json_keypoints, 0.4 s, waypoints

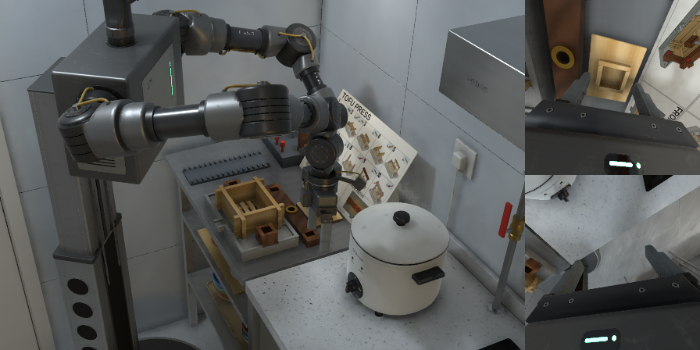R 541 -143 294, 1 -24 -97, 36 -91 22, 110. L 493 322 54, 0 0 -100, 81 59 0, 76. Base. Camera 672 -1393 1316, -17 81 -56, 98 21 0
{"right": {"points": [540.0, -114.8, 410.7, 518.0, -84.2, 279.6, 564.6, -202.0, 308.7]}, "left": {"points": [493.4, 321.2, 173.9, 531.6, 349.7, 53.9, 454.4, 293.3, 54.0]}, "base": [0.0, 0.0, 0.000]}

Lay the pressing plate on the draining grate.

{"right": {"points": [539.8, -115.0, 410.8, 517.8, -84.4, 279.6, 564.4, -202.2, 308.7]}, "left": {"points": [491.8, 321.1, 144.3, 530.6, 349.0, 24.3, 453.7, 292.3, 24.3]}}
